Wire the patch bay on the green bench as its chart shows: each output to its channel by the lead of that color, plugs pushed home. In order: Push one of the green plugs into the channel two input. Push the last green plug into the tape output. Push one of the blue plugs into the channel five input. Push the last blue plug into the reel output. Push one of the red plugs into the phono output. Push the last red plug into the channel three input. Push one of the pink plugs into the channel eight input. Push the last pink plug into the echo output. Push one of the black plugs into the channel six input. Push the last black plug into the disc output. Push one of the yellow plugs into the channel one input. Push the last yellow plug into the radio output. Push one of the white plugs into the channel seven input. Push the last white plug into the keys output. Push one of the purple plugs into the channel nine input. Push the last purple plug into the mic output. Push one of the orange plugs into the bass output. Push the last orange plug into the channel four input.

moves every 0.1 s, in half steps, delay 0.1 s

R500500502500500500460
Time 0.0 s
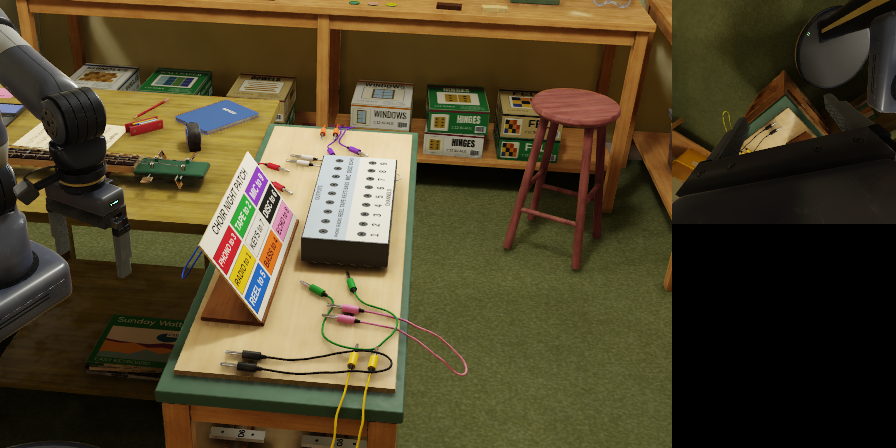C530 R415675526500600501413500550110e358594584

R499492506502500500460
R498482510503502503460
R492476533508504508460
R486478569516508518460
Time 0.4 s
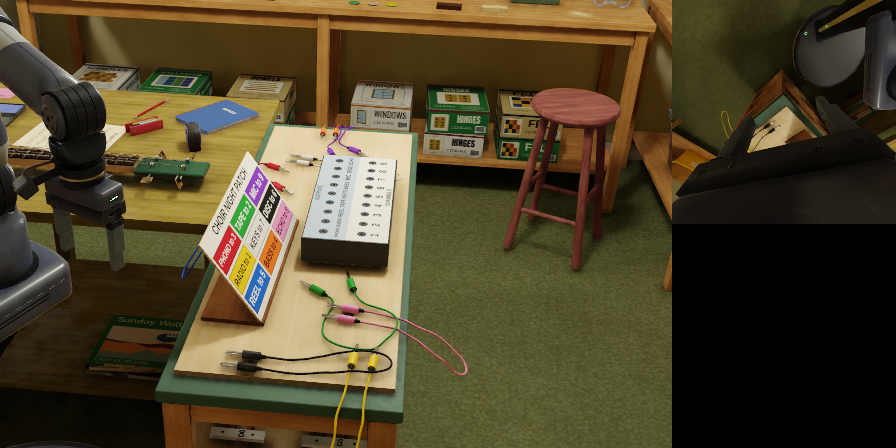C530 R414673528498600503414497551084e358594585

R479486600520512527460
R473498617518514531460
R472504623513512534462
R471508629507510534500
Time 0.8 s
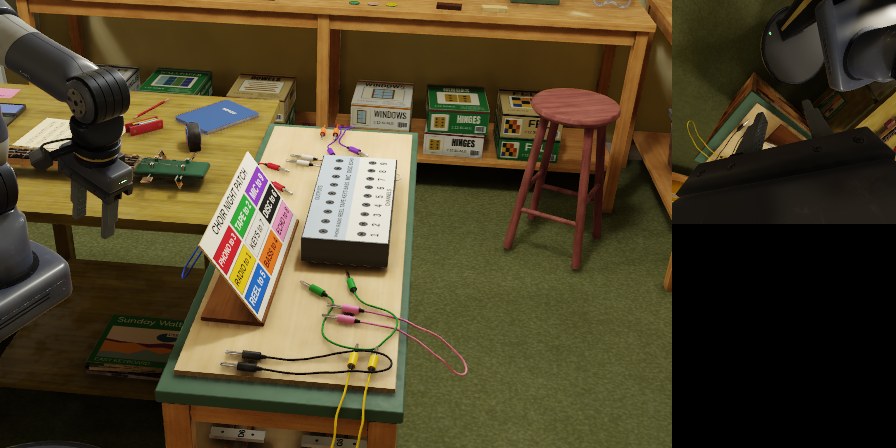C530 R409671553476596517423471556043e356593590

R471510627501510531500
R470510622498510528500
R472510621492508525500
R472510623491506523500
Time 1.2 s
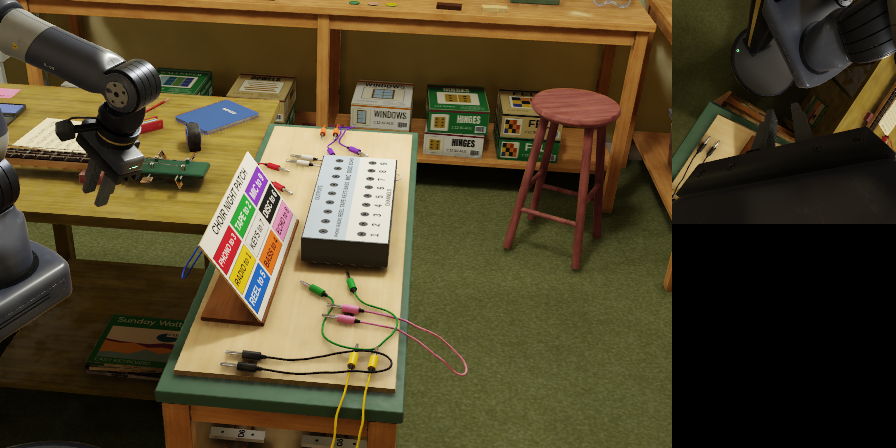C530 R403673580458589516435457562023e352592596

R472508621489506520500
R472510621486506517500
R472510623484504515500
R472510621485504511500
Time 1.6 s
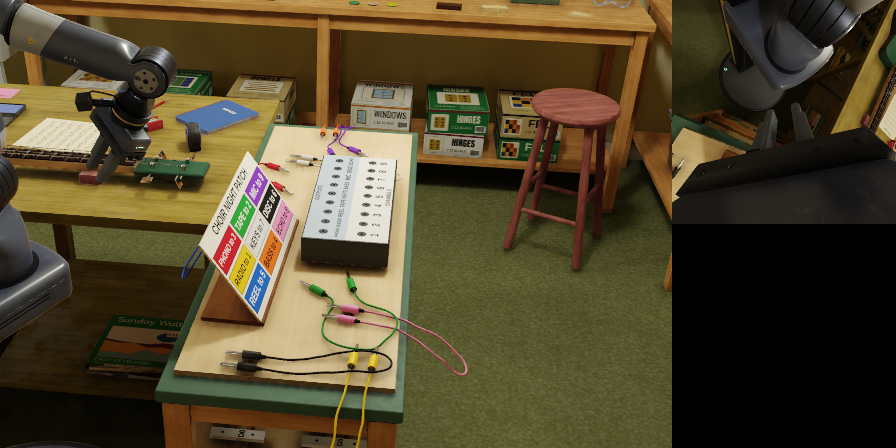C530 R396675606446584508442457569023e350592599

R472510621484504509500
R472512621482506508500
R475512617483506504500
R475514619481506502500
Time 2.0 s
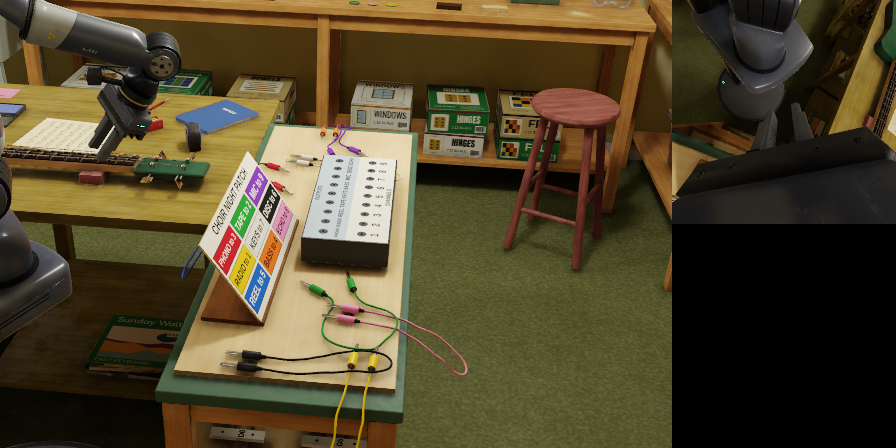C530 R390677631442581498446464576023e354592603

R473516619482506500500
R472520621480506497500
R473522617481506496500
R475524619481508494500
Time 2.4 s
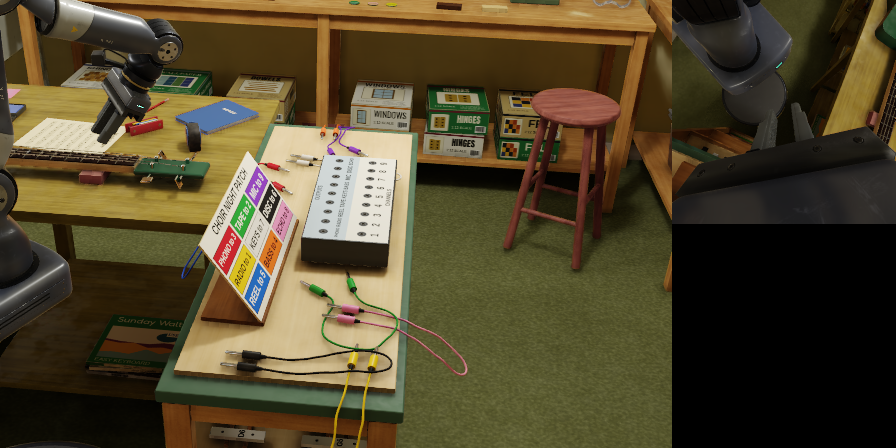C530 R385680653443581488448476582023e360594611

R475526619484510490500
R474528613485510486500
R476528603487510485500
R479528594491510486500
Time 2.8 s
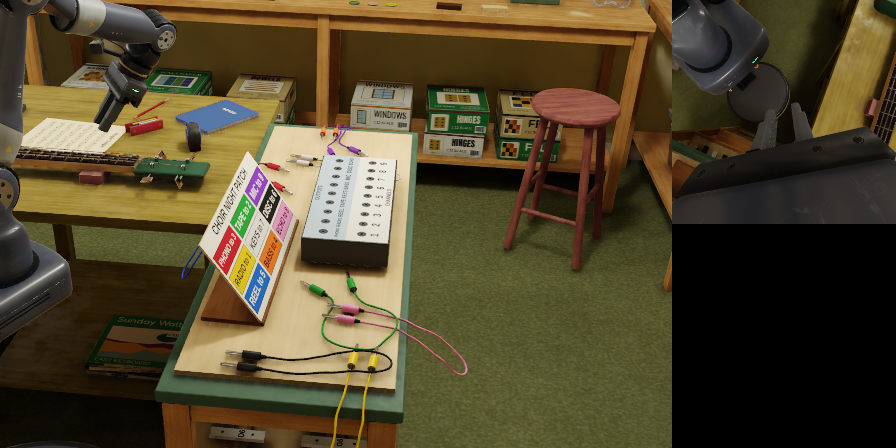C530 R379687681450584479453494588023e366600630

R483522572494510488500
R490518553498508491500
R494512534499506494500
R496506516
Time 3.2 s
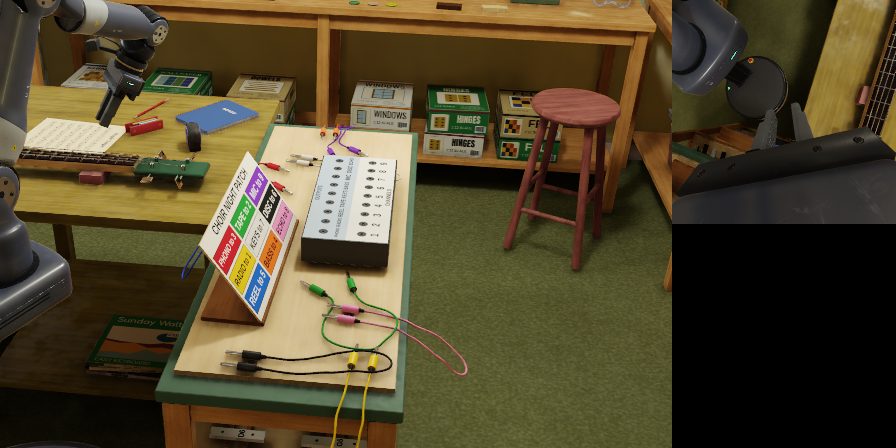C530 R376691693454586478458500591023e366604639

R499500506
R500500500
hold
hold
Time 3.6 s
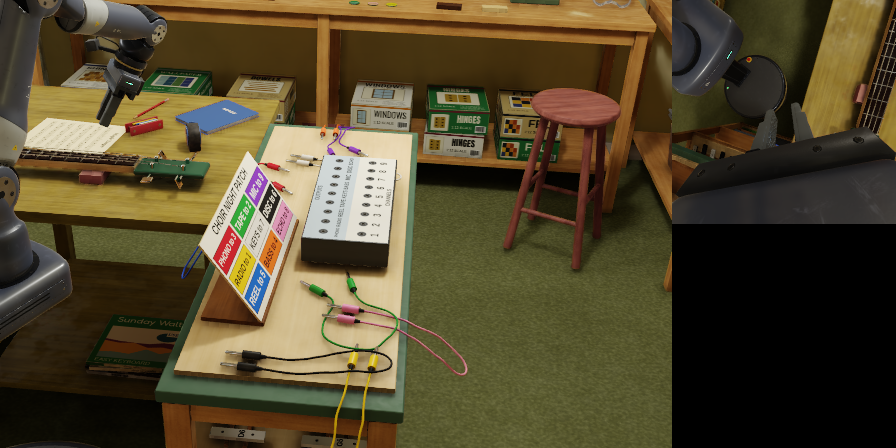C530 R376691694455587479458500591023e366604639

hold
hold
hold
R501498496
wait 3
B500500498
B501501492
